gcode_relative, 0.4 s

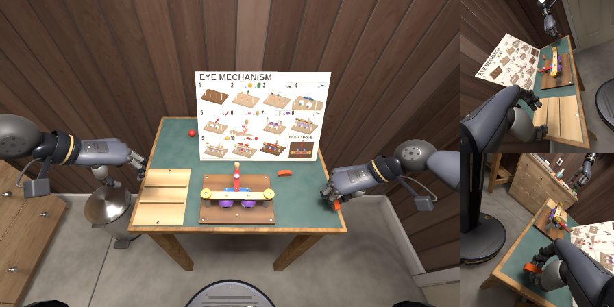R 387 -304 914, 0 0 -100, -1 100 0, 9, tips 15 34 125, 24 57 126, 6 58 125, -9 40 60, -21 39 54. L 387 252 1034, 0 0 -100, -50 87 0, 37, tips 15 -21 125, 23 -72 125, 6 -73 126, -10 -41 66, -21 -39 59. Base. Head 0 52. Camera 126 0 1473, 61 0 -79, 0 -100 0

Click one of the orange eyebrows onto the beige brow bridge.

T1 G91 G1 X0.9 Y56.5 Z49.4 A-0.1 B-0.2 C-16.6 S0.0
T1 M100 (ring) 0.1 0.9 -1.6
T1 M100 (little) -0.3 1.0 -1.2
T2 G91 G1 X0.0 Y0.0 Z0.0 A0.0 B0.0 C0.0 S36.9
